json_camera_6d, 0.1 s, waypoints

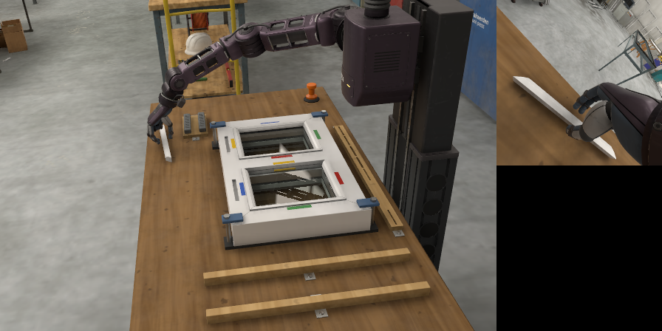R -276 -90 1733, 21 81 54, -95 30 -8, 29, tips 13 19 104, 20 60 106, 6 60 106, -8 33 55, -18 33 50. Base. Camera 1675, -5 -85 -52
{"arm": {"position": [-0.276, -0.090, 1.733], "rotation": [0.231, 0.496, -0.837, -0.950, 0.302, -0.083], "gripper": 0.029, "thumb": [0.013, 0.019, 0.104], "index": [0.020, 0.060, 0.106], "middle": [0.006, 0.060, 0.106], "ring": [-0.008, 0.033, 0.055], "little": [-0.018, 0.033, 0.050]}, "base": [0.000, 0.000, 0.000]}

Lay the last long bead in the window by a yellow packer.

{"arm": {"position": [-0.277, -0.078, 1.741], "rotation": [0.231, 0.497, -0.837, -0.950, 0.300, -0.084], "gripper": 0.029, "thumb": [0.012, 0.019, 0.104], "index": [0.019, 0.061, 0.105], "middle": [0.005, 0.060, 0.106], "ring": [-0.008, 0.034, 0.055], "little": [-0.017, 0.033, 0.050]}, "base": [0.001, 0.000, 0.001]}
